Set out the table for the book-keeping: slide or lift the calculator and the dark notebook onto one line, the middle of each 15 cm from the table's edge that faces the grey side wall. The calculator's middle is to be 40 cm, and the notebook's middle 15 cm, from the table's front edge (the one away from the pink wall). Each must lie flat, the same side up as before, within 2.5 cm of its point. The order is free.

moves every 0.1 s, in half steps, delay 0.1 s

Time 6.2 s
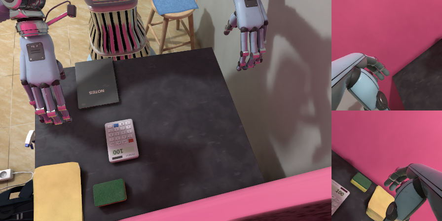C565 R439636321500600500523500403108t516523626i525655627m507655627r489656622l472656603e362623371 L557628362500600500477500597108t516477626i525345627m507345627r489344622l472344603e576628452

hold
L492502497500504500500
L481508492500510500500
L468516484498516498500
L454524477498522498500
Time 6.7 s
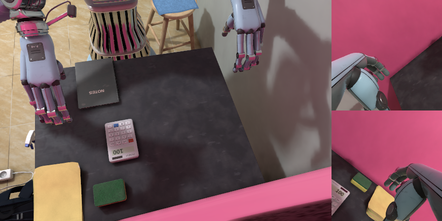C565 R439636321500600500523500403108t516523626i525655627m507655627r489656622l472656603e362623371 L553630360501600500484500599108t516477626i525345627m507345627r489344622l472344603e576629451

L445528472498528498500
L437530469498534498500
L433532466498536500500
L431534466498534500500
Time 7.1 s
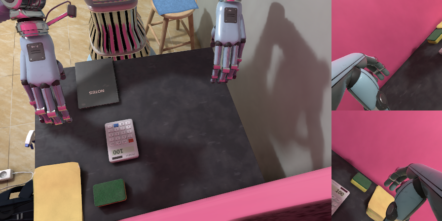C565 R439636321500600500523500403108t516523626i525655627m507655627r489656622l472656603e362623371 L540636353502600499508501600108t516477626i525345627m507345627r489344622l472344603e575632446

L431534466496534498500
L433532466496536498500
L433532466496534500500
L431534466496534500500e477530457
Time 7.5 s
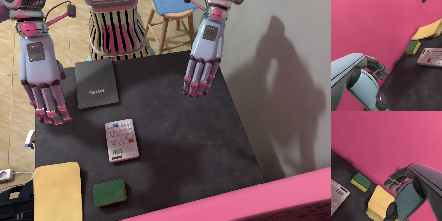C565 R439636321500600500523500403108t516523626i525655627m507655627r489656622l472656603e362623371 L525644346504600497534502594108t516477626i525345627m507345627r489344622l472344603e571637437

L431534466498536500500e473528453
L433534466498536500500
L433532466496534498500
L433534466496534498500
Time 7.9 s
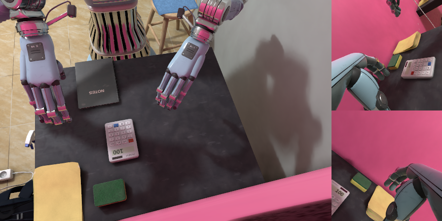C565 R439636321500600500523500403108t516523626i525655627m507655627r489656622l472656603e362623371 L510652338504600495558502581108t516477626i525345627m507345627r489344622l472344603e565641426

L433534466496534498500
L433534466498534500500
L431532466498534500500
L431532466496534498500
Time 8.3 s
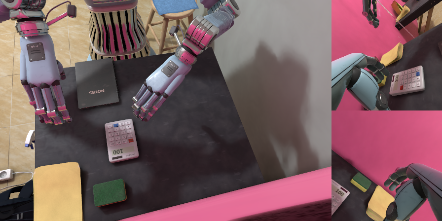C565 R439636321500600500523500403108t516523626i525655627m507655627r489656622l472656603e362623371 L493660329504600492580502560108t516477626i525345627m507345627r489344622l472344603e557644415

L433536466496534498500
L433540466498534498500
L435546467498532498500
L439554469496528500500
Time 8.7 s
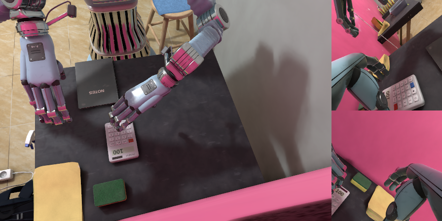C565 R439636321500600500523500403108t516523626i525655627m507655627r489656622l472656603e362623371 L480668323504599490591500541108t516477626i525345627m507345627r489344622l472344603e546645402

L449556474496522500500
L462552482498516500500
R500498502 L473542487498510500500
L483532492498506500500
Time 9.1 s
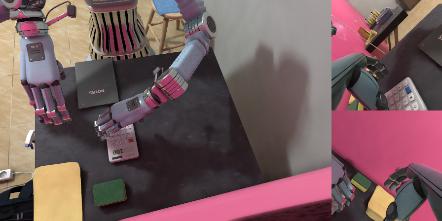C565 R439636321500600500523500403108t516523626i525655627m507655627r489656622l472656603e362623371 L471681318503599488596501527108t516477626i525345627m507345627r489344622l472344603e536647397

L492518495
hold
L500500500500500500500
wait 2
L500506502
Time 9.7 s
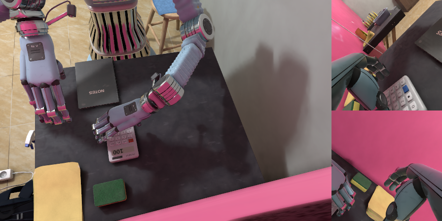C565 R439636321500600500523500403108t516523626i525655627m507655627r489656622l472656603e362623371 L470682317502599488596501527108t516477626i525345627m507345627r489344622l472344603e535647396

L500516502
L500526500
L500530500t500499500i500501500m500501500r500501500l500501501
L500528502t500492502i500512500m500512500r500512500l500507503
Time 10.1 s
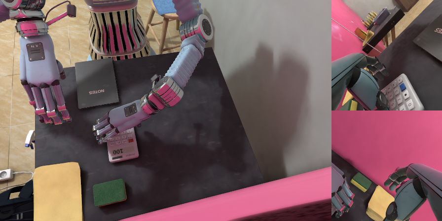C565 R439636321500600500523500403108t516523626i525655627m507655627r489656622l472656603e362623371 L470687317502599488596501527108t516477626i525345627m507345627r489344622l472344603e534649397

L500522502t500490502i500512500l500509503
L500512500t500490500i500505500m500505500r500505500l500506501
L500504500t500494500r500505500l500504499
Lt500496502i500502501m500501501r500501500l500503500
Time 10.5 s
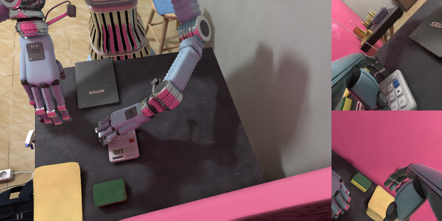C565 R439636321500600500523500403108t516523626i525655627m507655627r489656622l472656603e362623371 L470691317502599488596501527098t516468628i525354627m506353627r489354622l472354606e533650398

Lt500493501i500506501m500504500
Lt500490502i500507502m500505501r500502501
L510504501
L524504503500498500500t500490501i499506501
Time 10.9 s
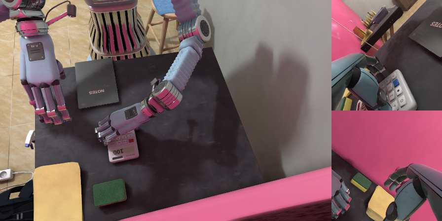C565 R439636321500600500523500403108t516523626i525655627m507655627r489656622l472656603e362623371 L470690317503599488596501527097t516468629i525355628m506354627r489355622l472356606e533650398

L542504503500496500500i499507501m500506500
L558504504500496500500
L572504506500494500500
L584504507500494500500
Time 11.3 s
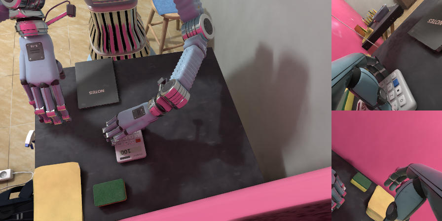C565 R438636321500600500523500403108t516523626i525655627m507655627r489656622l472656603e362623371 L482690318503599488595500530097t516468628i525355628m506354627r489355622l472356607e539650401

L592504506502494500500
L596504507502492502500
L598504507500492502500
L598504507500492500500
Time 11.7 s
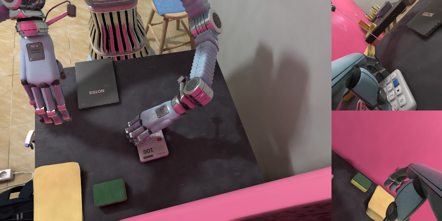C565 R439636321500600500523500403108t516523626i525655627m507655627r489656622l472656603e362623371 L502690319504599488594501535097t516468628i525355628m506354627r489355622l472356607e547649407

L596504507500492500500
L596504509502492500500
L594504508502492500500
L588504508500494500500
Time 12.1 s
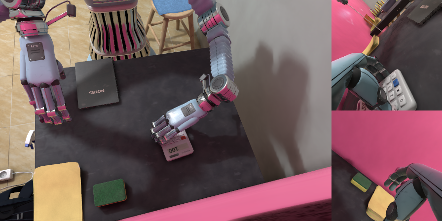C565 R439636321500600500523500403108t516523626i525655627m507655627r489656622l472656603e362623371 L520690321505599489592500540097t516468628i525355628m506354627r489355622l472356607e553646410

L580504507500494500500
L574504506500494500500
L564504505500494500500
L556504504
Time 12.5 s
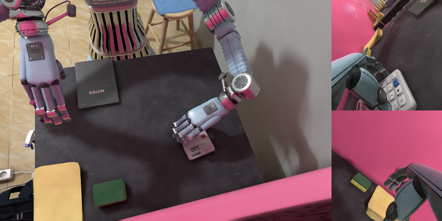C565 R438636321500600500523500403108t516523626i525655627m507655627r489656622l472656603e362623371 L537690322505599489590500543097t516468628i525355628m506354627r489355622l472356607e556643411

L546504503500496500500
L534504504
L522504504
hold
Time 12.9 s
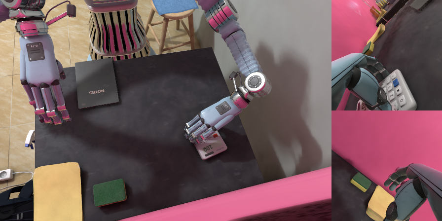C565 R438636321500600500523500403108t516523626i525655627m507655627r489656622l472656603e362623371 L546690322506599489589500545097t516468628i525355628m506354627r489355622l472356607e557641410

hold
Lt501492502i500506501m500505501
L504502500t501496501i500503500m500502500r500501500
L504498500t500501500i500499500m500499500r500499500
L502484502i500498500m500498500r500497500l500497500
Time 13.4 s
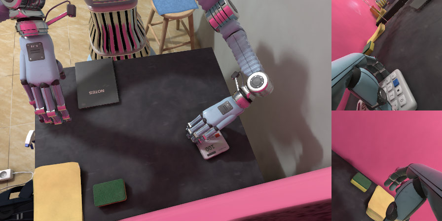C565 R439636321500600500523500403108t516523626i525655627m507655627r489656622l472656603e362623371 L546690322506599489589500546100t516469628i525354627m506353627r489354622l472356607e557640410

L500464502t500504498i500496500m500496500r500496500l500495500
L500440502t500510498i500492500m500492500r500492500l499485493
L502426502r500492500l500490495
R500500500 L503418506t500505499l500497499e523466509
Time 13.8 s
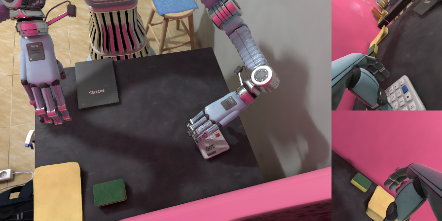C565 R439636321500600500523500403108t516523626i525655627m507655627r489656622l472656603e362623371 L547676323506599489589500546108t516478626i525346627m507345627r488345622l472342601e560637411

L505416511i500499500l501502502
L507426511
L505442509t500502499
L503458506
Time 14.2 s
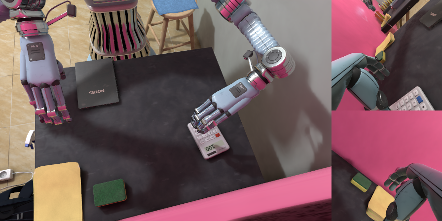C565 R439636321500600500523500403108t516523626i525655627m507655627r489656622l472656603e362623371 L548661325506599489589500546108t516476627i525345627m507345627r488344622l472344603e564630413

L502468504
L502484504
hold
hold
